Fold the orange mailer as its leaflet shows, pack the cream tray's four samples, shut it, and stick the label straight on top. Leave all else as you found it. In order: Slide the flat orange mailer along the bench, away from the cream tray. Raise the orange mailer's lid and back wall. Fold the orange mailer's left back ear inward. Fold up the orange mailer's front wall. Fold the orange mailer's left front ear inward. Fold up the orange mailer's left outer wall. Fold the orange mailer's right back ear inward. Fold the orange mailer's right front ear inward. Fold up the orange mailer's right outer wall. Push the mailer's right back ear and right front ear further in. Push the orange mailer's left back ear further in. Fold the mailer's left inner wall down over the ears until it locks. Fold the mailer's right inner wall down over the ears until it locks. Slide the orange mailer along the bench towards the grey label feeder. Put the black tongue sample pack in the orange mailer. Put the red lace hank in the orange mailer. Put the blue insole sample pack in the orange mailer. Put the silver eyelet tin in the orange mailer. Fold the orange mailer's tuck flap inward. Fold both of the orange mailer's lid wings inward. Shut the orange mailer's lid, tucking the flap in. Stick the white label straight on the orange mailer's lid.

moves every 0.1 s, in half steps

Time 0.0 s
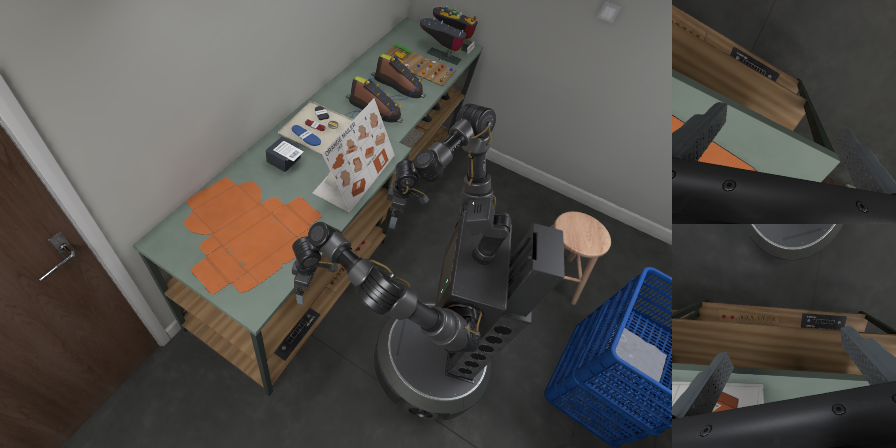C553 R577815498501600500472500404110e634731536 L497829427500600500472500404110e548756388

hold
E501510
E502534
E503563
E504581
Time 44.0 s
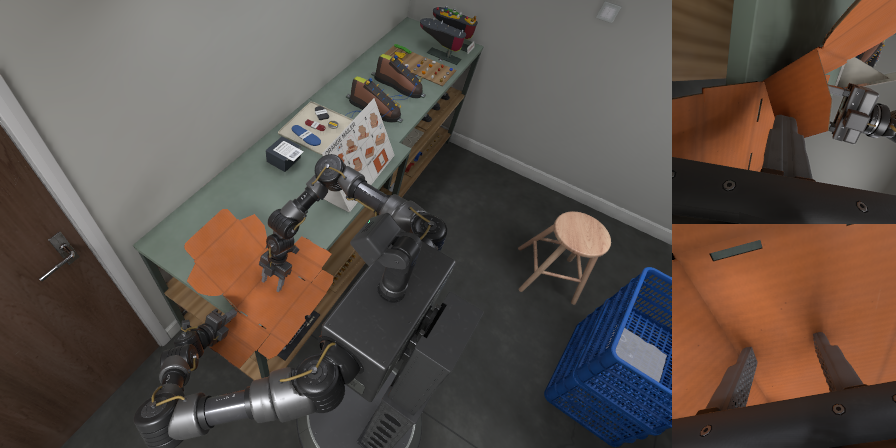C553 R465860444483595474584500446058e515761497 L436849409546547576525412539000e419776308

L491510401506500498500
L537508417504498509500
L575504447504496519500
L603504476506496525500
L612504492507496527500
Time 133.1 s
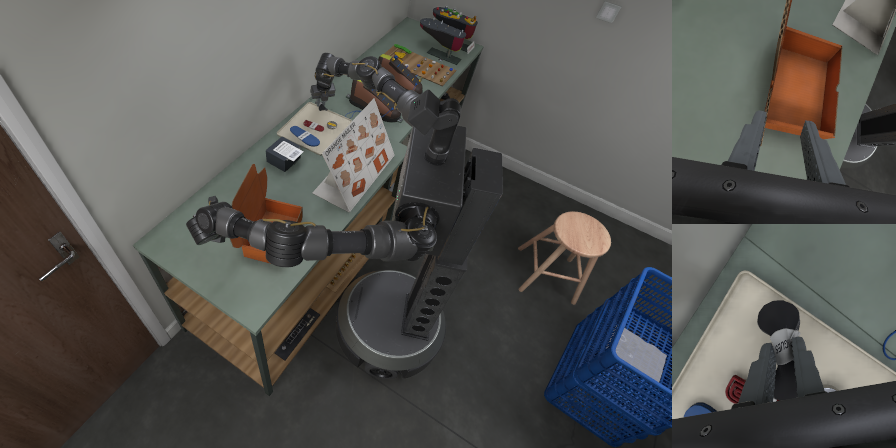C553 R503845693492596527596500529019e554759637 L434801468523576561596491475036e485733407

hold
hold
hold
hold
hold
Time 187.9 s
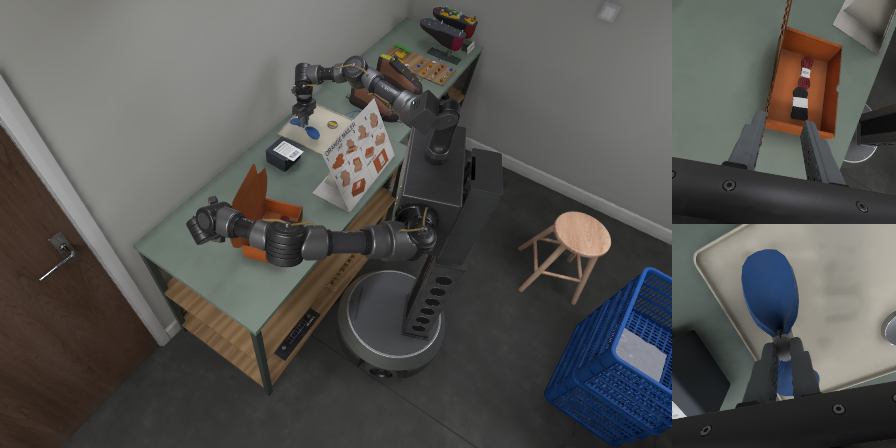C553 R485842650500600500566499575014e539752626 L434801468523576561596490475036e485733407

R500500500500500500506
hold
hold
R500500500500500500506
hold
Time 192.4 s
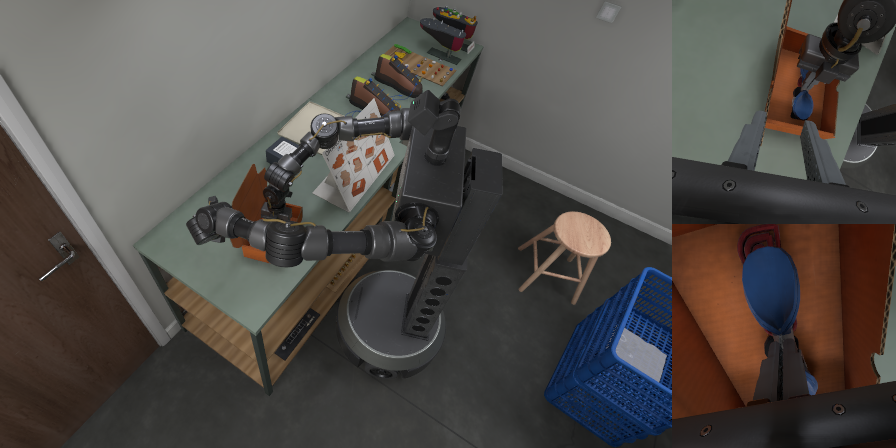C553 R465853501497599488597500476002e508761548 L434801468523576561596491475036e485733407

R500504500500500500540
R500504502500500500538
hold
hold
R500500500500500500517
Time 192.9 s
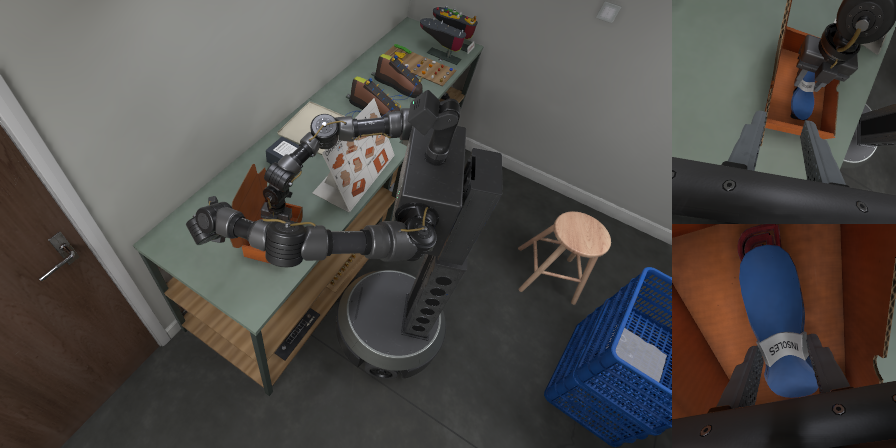C553 R465853501497599488597500476052e508762548 L434801468523576561596490475036e485733407

R502496500
R502488500
R500462500
R500436502
R504418518500494500500
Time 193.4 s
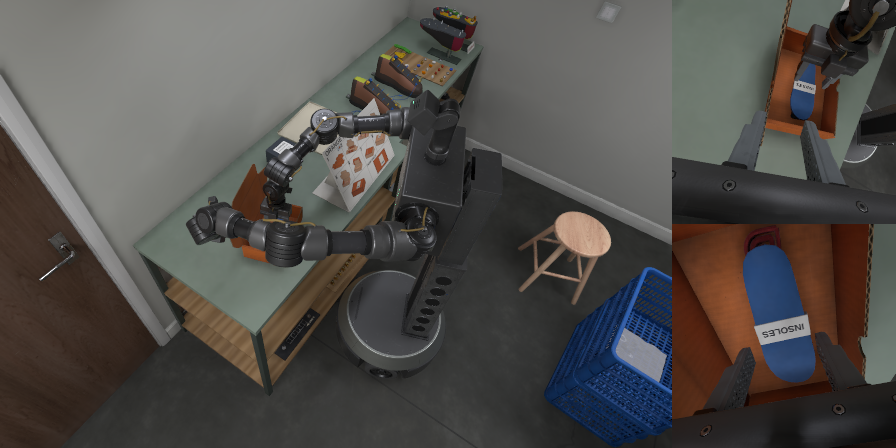C553 R465847501497599488597500476062e508757550 L434801468523576561596490475036e485733407

R512418538500486500510
R521446569502474502500
R529478594502466502500
R534500607502460502500
R534504607500460500500
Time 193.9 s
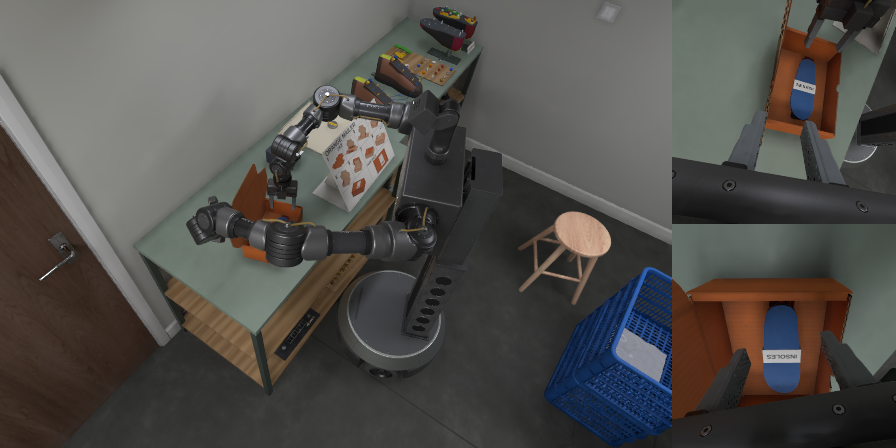C553 R470836518498599489600502498072e509748570 L434801468523576561596491475036e485733407

R533504605502458500500
R533504603502460502500
R533502603502460502500e531478587
R533504605502460502500
R533502603502458502500
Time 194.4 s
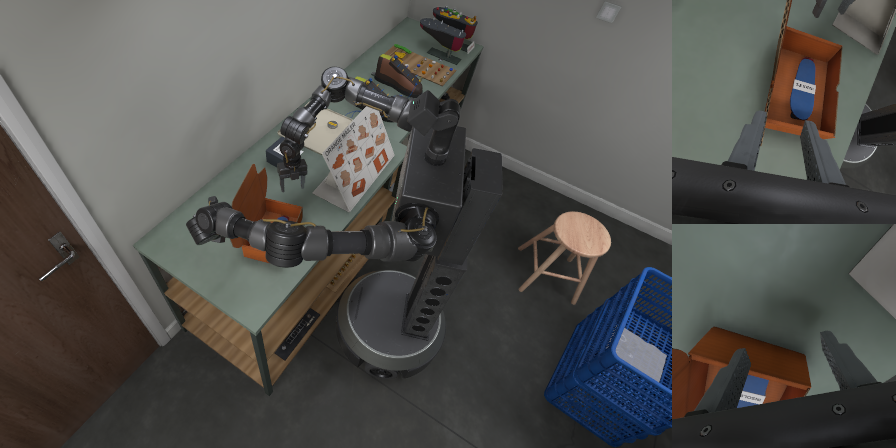C553 R479837547500600490593503536072e516744593 L434801468523576561596490475036e485733407

R533504603502458502500
R533502603502460502500
R534504607502460502500
R534504607502460502500e547486566
R534506607502460502500e548482559
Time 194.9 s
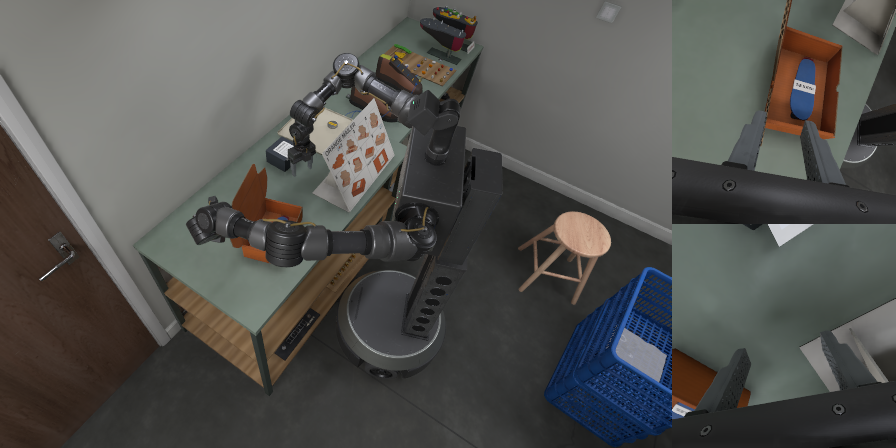C553 R487838573502600492575504566072e527741612 L434801468523576561596490475036e485733407

R534506607502460502500
R536506609502458502500
R534506607502458502500
R536508611502458502500
R534508609502460502500e559514553
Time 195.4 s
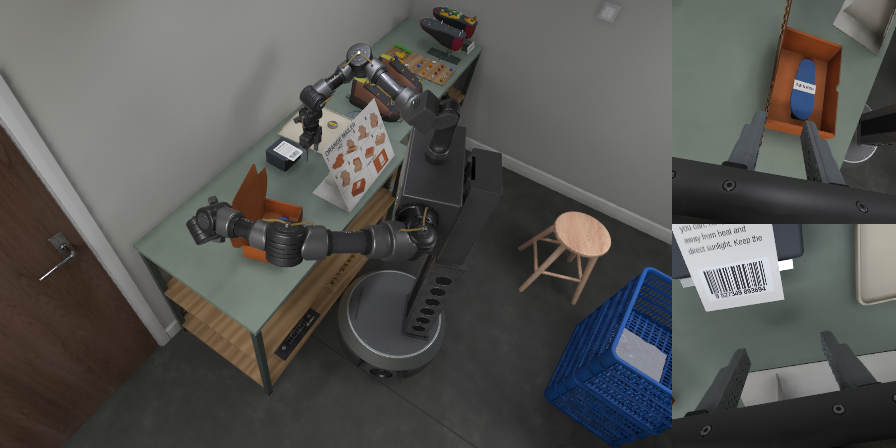C553 R496840600502600494547504588072e541739626 L434801468523576561596491475036e485733407

R534508607502460502500e558520549
R533510605502460502500e557522545
R533508603502458502500e551516536
R533508603502458502500e553520536
R535508603502460502500e550516530
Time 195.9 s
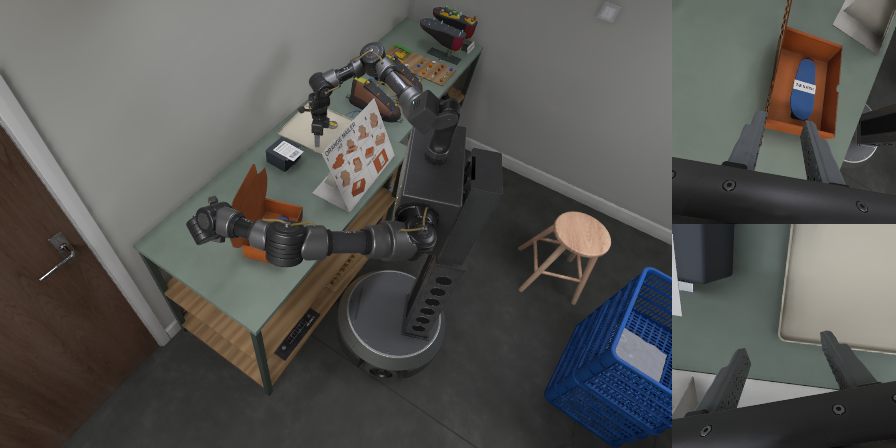C553 R504842626502600496514503599072e555744637 L434801468523576561596491475036e485733407

R533508603502460502500e544510525
R533510603502458502500e542514522
R533510603502458502500e537514519
R535510605502458502500e534522517
R533508605502460502500e528518514
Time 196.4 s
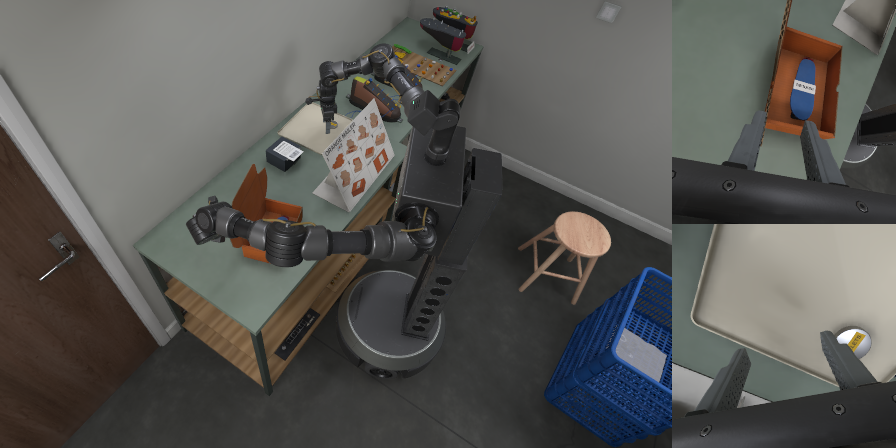C553 R512844652501600498479502598072e565747643 L434801468523576561596491475036e485733407

R532510601502460502500
R527508586502466502500
R521506567502474502500e508516507
R514502544502484502500
R510502527502490502500
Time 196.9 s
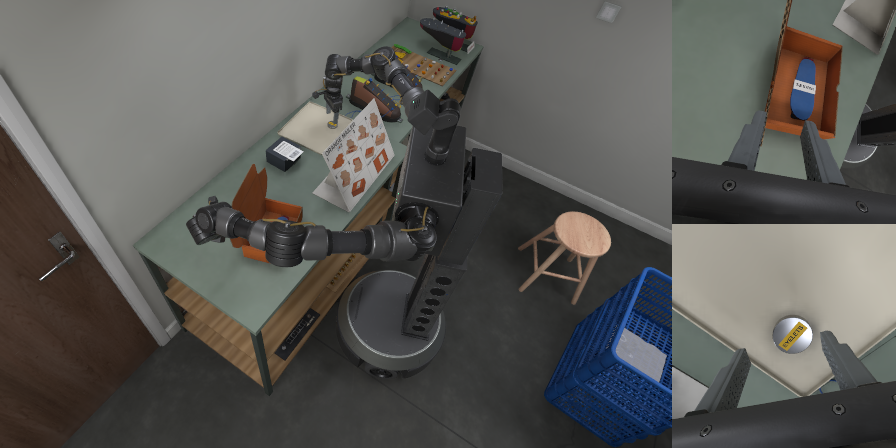C553 R518846670500600500457500590072e568751644 L434801468523576561596490475036e485733407

R503500512
R501500504500498500500
hold
hold
R502520502
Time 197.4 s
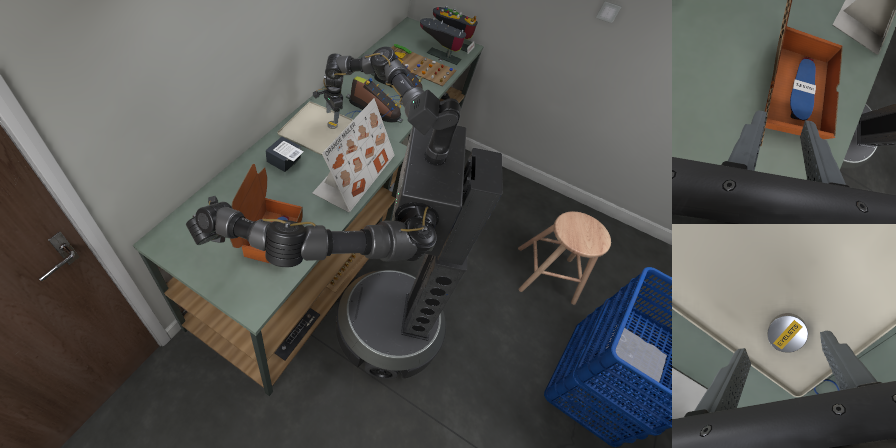C553 R518846671500600500456500590072e568751644 L434801468523576561596490475036e485733407

R503540505
R506552507
R501550506
R501544504
R500536502
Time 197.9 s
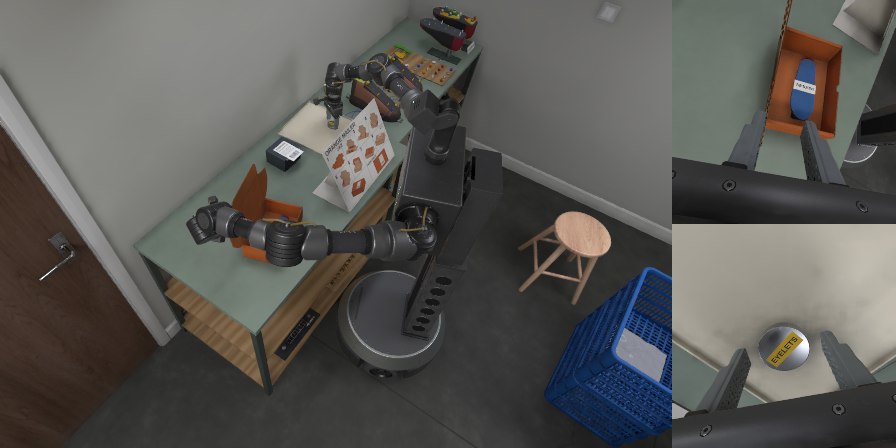C553 R519858672500600500456500590072e565758643 L434801468523576561596491475036e485733407

R502520500
R500508498
hold
R500500500500500500494
hold
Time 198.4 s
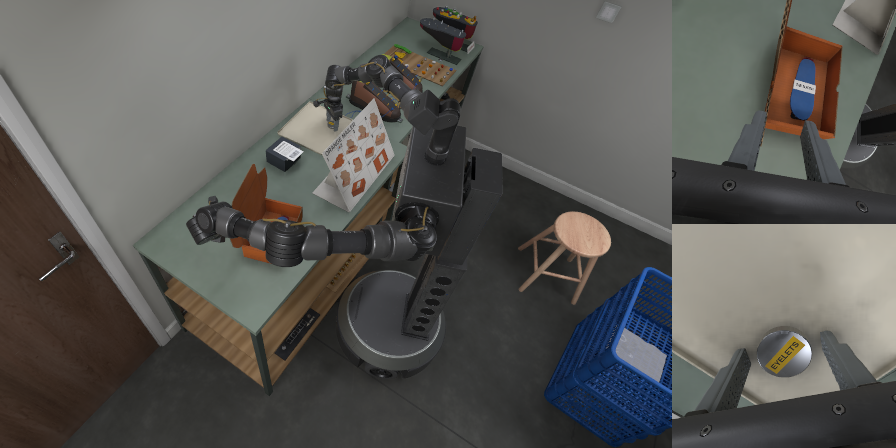C553 R519860672500600500456500590072e564760643 L434801468523576561596491475036e485733407

hold
R500498500500500500494
hold
R500500500500500500494
hold
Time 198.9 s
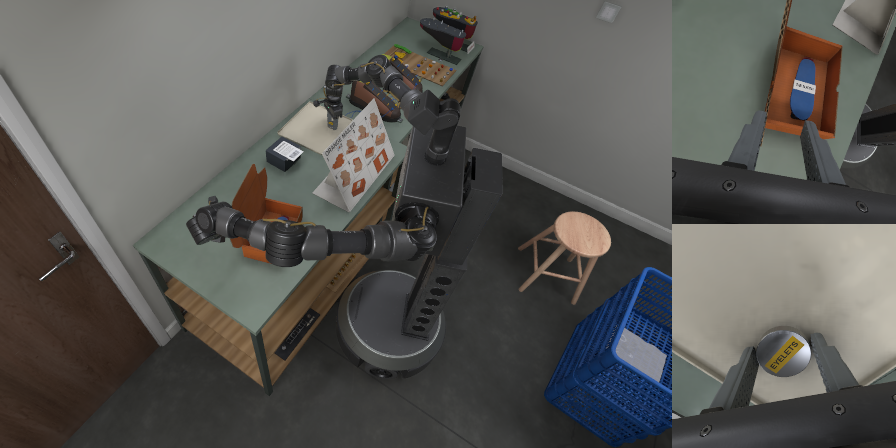C553 R519860672500600500456500590054e564760643 L434801468523576561596491475036e485733407

R502500498500500500494
hold
R500498500500500500494
hold
hold
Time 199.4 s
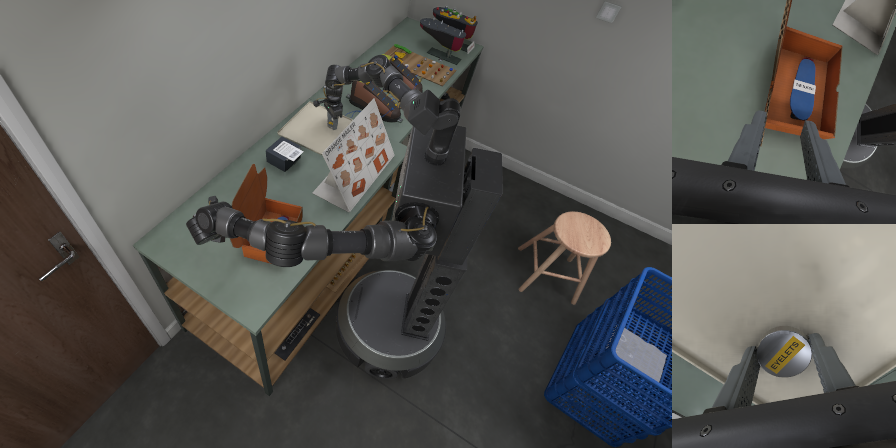C553 R519860672500600500456500590051e564760643 L434801468523576561596491475036e485733407

hold
hold
R502478500
R500454500
R500436500
R502438498
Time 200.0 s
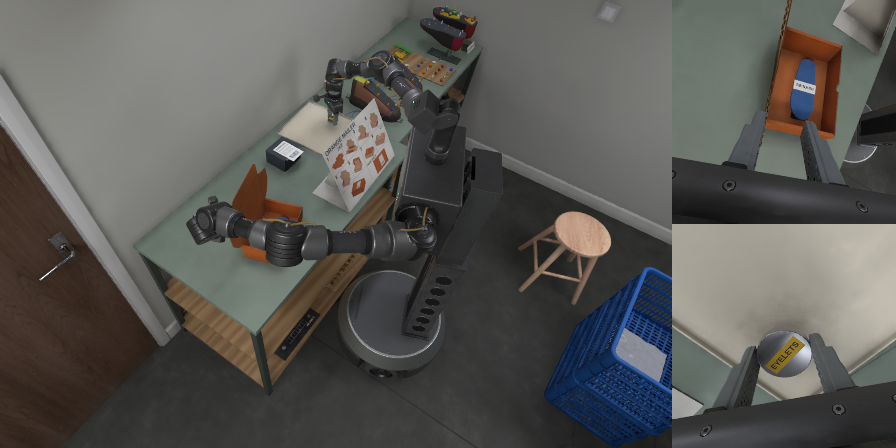C553 R519851672500600500456500590051e567755644 L434801468523576561596490475036e485733407

R502458498
hold
R500498502
hold
hold
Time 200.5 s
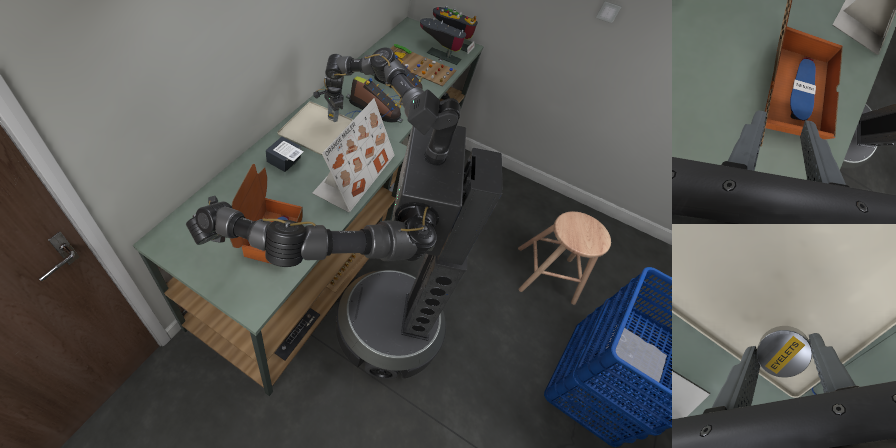C553 R519847672500600500456500590051e568752644 L434801468523576561596490475036e485733407

R493496477
R485494450502498500500
R475490422500494500500
R471488402500494500500
R466486391500494500500
